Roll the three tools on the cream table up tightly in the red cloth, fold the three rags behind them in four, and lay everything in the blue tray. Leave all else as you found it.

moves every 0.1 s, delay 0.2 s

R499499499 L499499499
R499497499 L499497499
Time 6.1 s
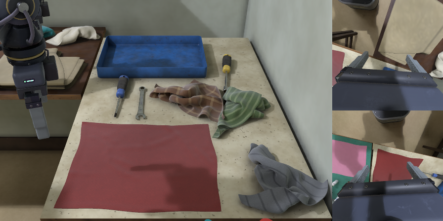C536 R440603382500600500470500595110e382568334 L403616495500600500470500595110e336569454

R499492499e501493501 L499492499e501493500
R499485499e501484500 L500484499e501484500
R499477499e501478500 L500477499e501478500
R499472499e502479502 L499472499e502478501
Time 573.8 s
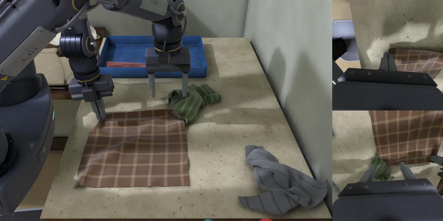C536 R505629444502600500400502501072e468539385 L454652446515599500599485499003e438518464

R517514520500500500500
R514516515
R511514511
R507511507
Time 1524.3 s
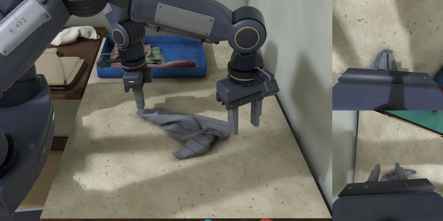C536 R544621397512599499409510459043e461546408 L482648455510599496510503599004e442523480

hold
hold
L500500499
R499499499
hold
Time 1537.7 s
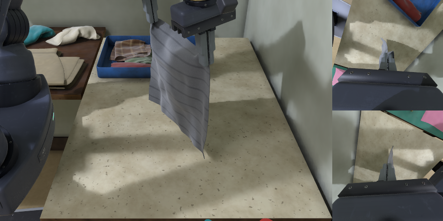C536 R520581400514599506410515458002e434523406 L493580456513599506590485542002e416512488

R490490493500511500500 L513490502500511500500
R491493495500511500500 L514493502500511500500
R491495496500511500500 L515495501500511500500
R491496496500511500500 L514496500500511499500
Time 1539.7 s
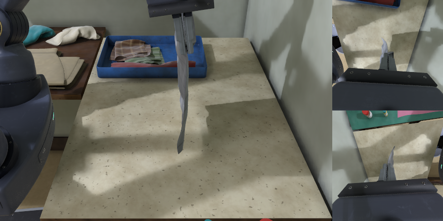C536 R510574395515599500401515501002e425521410 L511573458515599500599485499002e429517487

R501501499 L502500500
R505502499500500499500 L506502500500500499500
R512505500 L512505500
R519507500500500498500 L518508499500500498500
R524510499500500498500 L523510499500500498500
R527510499500500497500 L526511499500500497500
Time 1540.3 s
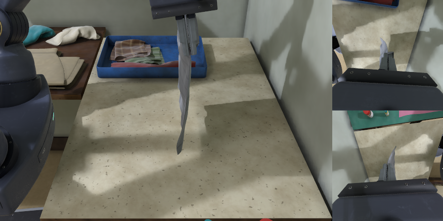C536 R515576395516599500401516500002e429523410 L516575458516599500599484500002e433519486

R527511499500500497500 L528511499
R527511499500500497500 L527511499500500497500
R525510500501500497500 L524510499501500497500
R521509500 L521509500
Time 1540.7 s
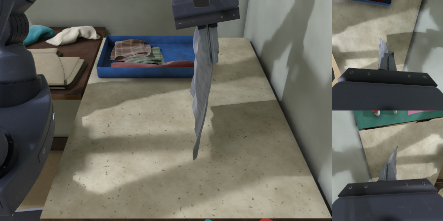C536 R525580395519598499402519500002e438527410 L526580458519598500598481500002e442524484

R514507500500500498500 L515507499500500498500
R509506499500501498500 L509506500500500498500
R503504500500500498500 L503504500500500498500
R499504499500500498500 L499504500
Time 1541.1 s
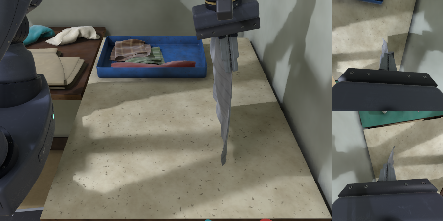C536 R534584395522598500402522500002e444530409 L534584458522598500598478500002e446528482

R496505499 L496505499500500498500
R491506499500500498500 L491506500
R483509500500500497500 L483509500500500497500
R476512500500500497500 L476512499500500497500
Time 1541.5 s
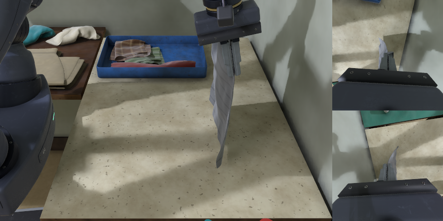C536 R533586395524597500403524500002e441530410 L534586458524597500597476500002e445527483

R470515500500500497500 L470515499500501496500
R467518499500500496500 L466518500500501496500
R466520499500500496500 L465520500500500497500
R467521499500501496500 L467521499500500497500
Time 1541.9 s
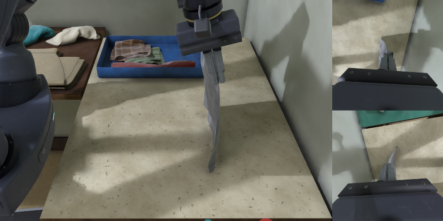C536 R524592395528596500404528500002e429527415 L524592458529596500596471499002e434520488

R470520499500501497500 L471520499500500497500
R474517499499500498500 L475517500500500497500
R481512499 L481512500
R488508500500500499500 L488508499
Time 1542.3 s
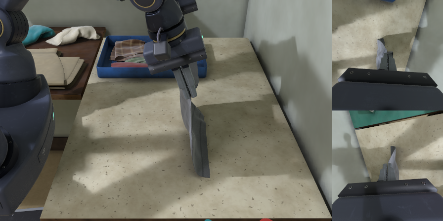C536 R511600395533594500406533501002e418525418 L511600458533594500594467499002e425516490

L494503499500500500500
R498501499
hold
hold
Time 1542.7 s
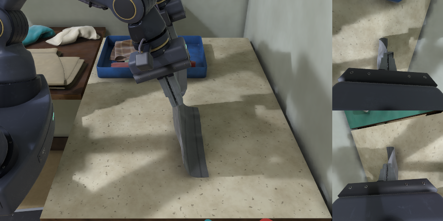C536 R507603395534594500406534501002e415525418 L507603458534594500594466499002e423515490

hold
hold
hold
hold
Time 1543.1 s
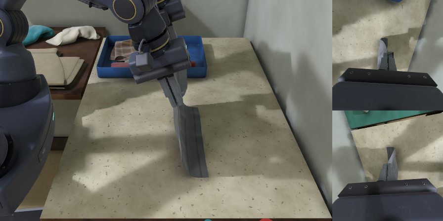C536 R507604395534594500406534501002e415525418 L507603458534594500594466500002e423515490

R497501500 L498501499
R495502500500500501500 L496503499500500501500
R492505499500500502500 L492506500500500502500
R489508499500500503500 L489508500500500503500
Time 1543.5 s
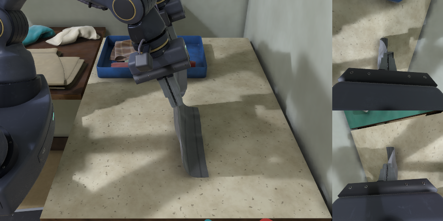C536 R506604395534594500406534501002e415525418 L507604458534594500594466500002e424515490

R486511499500500504500 L486510499500500504500
R484512500500500505500 L484512499500500505500
R483513500500500505500 L483513499500500505500
R483513499500500505500 L483513500500500505500
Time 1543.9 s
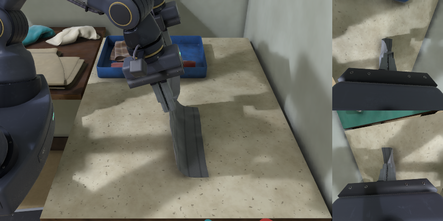C536 R501608395528596500404528501002e415525419 L502608458528596500596472500002e424516491

R483513499500500506500e501498498 L483512499500500505500
R483513499500500506500e502498498 L483513499500500506500
R484512499500500506500e502500500 L484513499501500506500
R483513500500500506500e503502502 L483513500501501507500
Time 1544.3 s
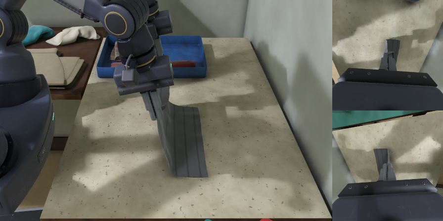C536 R494614395521598500402521500002e414525419 L495614458521598500598479500002e424516491

R482513499500500507500e504502502 L482513500500501507500
R482512499501500507500e504502502 L483512499500500507500
R483512499501500507500e505503501 L483512499500500507500
R483513499500500507500e505503501 L483512499500500507500
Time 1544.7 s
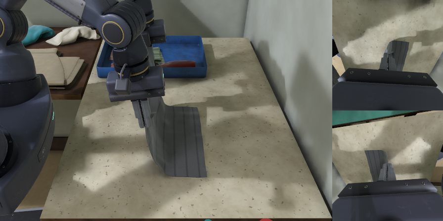C536 R488619395512599500401512500002e415526419 L488620458512599500599488499002e426517491

R485511499500500507500 L484511500500500506500
R486509500500500506500 L486509499500500505500
R490506500500500504500 L490506499500500504500
R493504499 L493504499500500503500
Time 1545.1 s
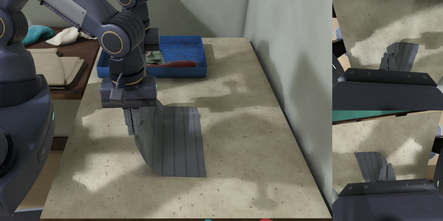C536 R482624395502600500400502500002e417526420 L482624458503600500600497499002e428518491

R497502499500500501500
hold
hold
hold
